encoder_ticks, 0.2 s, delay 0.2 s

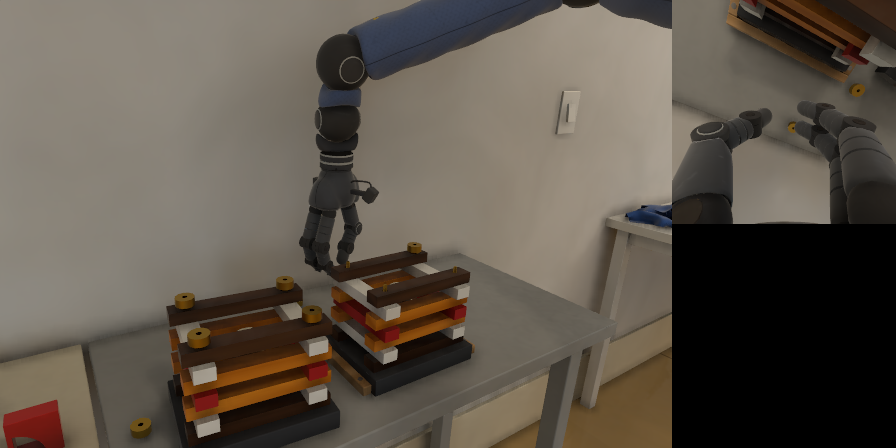R joints 112 35 -125 98 -66 13 57, 815 -250 115, 2 -2 -100, -7 100 -2, 31, tips 0 -27 177, 15 26 178, -15 26 178. Torso joints 631. Base. Camera 261 379 456, 63 -72 -31, -75 -66 2
3320,2441,626,3160,1296,2193,2694,31,0,-27,177,15,26,178,-15,26,178,631,0,0,2048

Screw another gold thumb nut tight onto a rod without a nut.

3245,2386,634,3046,1335,2172,2461,31,0,-27,177,15,26,178,-15,27,178,631,0,0,2048
